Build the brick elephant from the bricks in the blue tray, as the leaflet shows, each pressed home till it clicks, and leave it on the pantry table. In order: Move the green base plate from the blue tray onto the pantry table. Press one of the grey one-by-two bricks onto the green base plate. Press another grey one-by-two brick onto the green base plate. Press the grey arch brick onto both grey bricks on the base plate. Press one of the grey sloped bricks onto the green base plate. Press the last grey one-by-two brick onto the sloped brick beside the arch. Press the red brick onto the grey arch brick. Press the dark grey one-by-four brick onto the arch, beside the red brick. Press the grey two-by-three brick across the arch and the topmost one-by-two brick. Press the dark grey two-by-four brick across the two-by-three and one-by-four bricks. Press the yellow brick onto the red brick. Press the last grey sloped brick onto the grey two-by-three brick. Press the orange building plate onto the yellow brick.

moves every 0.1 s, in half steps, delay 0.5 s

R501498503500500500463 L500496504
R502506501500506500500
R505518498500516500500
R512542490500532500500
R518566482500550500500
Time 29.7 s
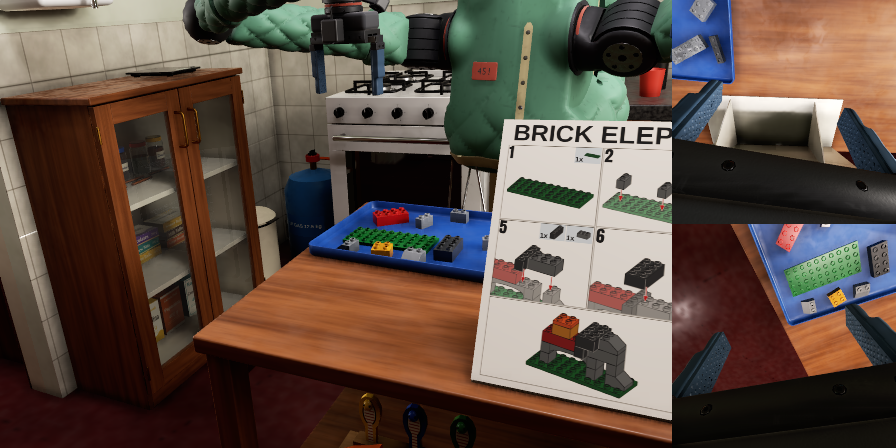C520 R502534512500600500580500440110e427499611 L621523441500600500580500440110e739493478

R522586478500564500500 L499498502
R522592478498570499500e507534463
R523594476497572501500e508534461
R523592476499572502500e510536456
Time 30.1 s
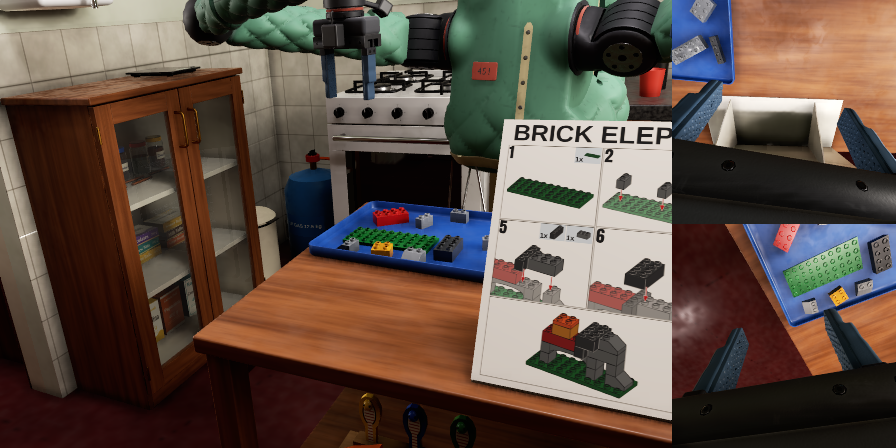C520 R503537511500600500575500434073e427499611 L621523441500600500580500440110e739493478

R525594477500572500500e510542456
R526592475498572499500
R523590476498570499500
R523590476498570499500
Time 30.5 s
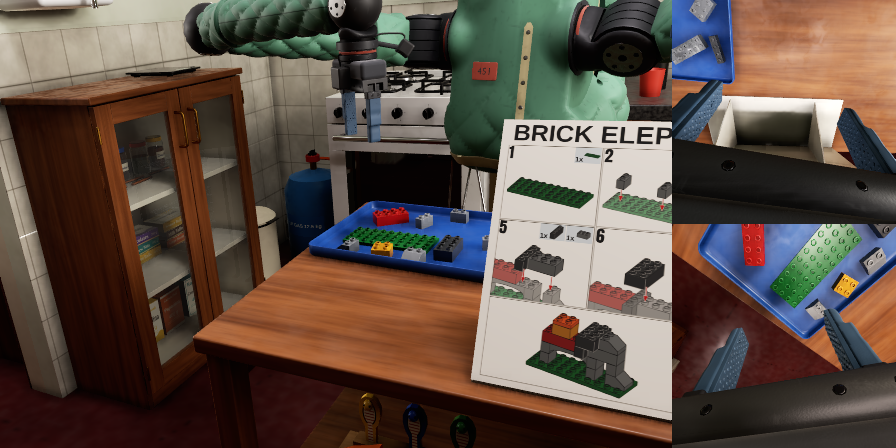C520 R508555506500600500538500408073e428505605 L621523441500600500580500440110e739493478

R518574482500558500500
R512550488500540500500
R507522495497522501500
R503508499
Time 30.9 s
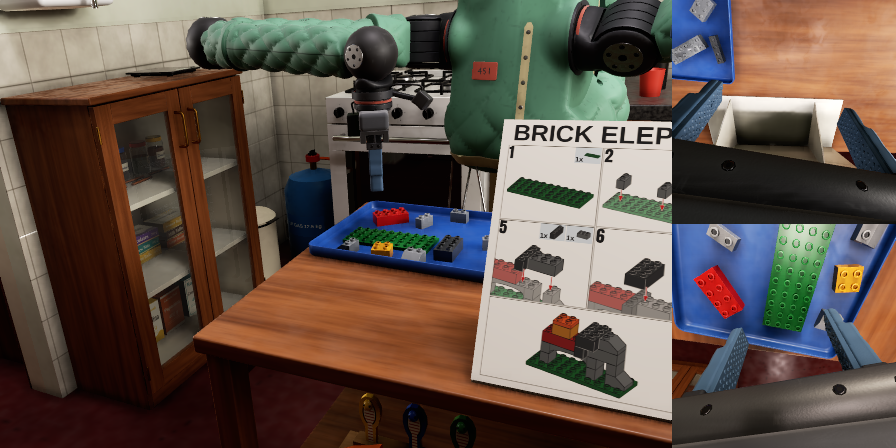C520 R513575500500600500488500401073e430512597 L621523441500600500580500440110e739493478

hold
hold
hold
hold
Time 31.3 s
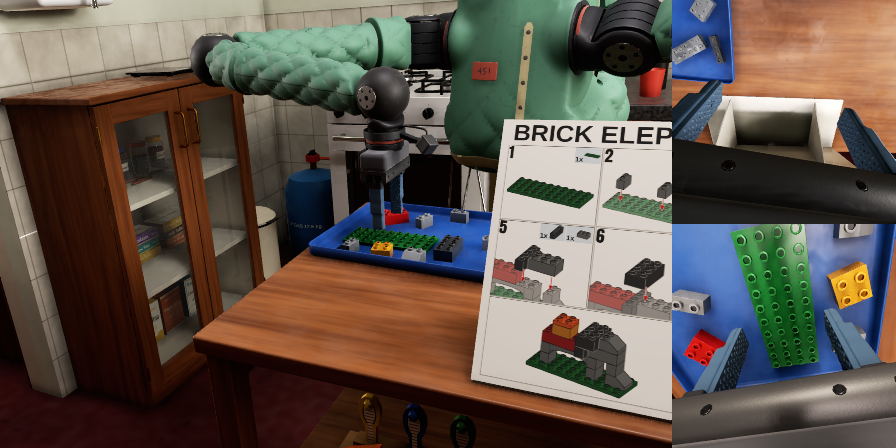C520 R517589497500600501453501412073e433520591 L621523441500600500580500440110e739493478

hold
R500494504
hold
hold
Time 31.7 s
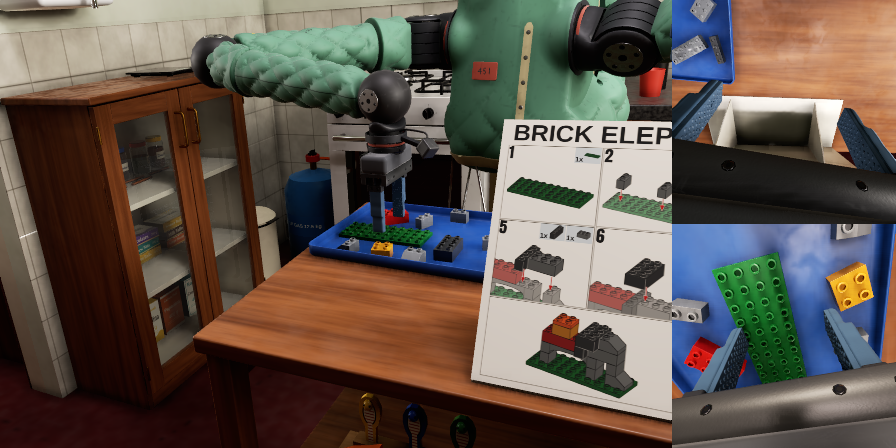C520 R517590496500600500452499412073e433521590 L621523441500600500580500440110e739493478

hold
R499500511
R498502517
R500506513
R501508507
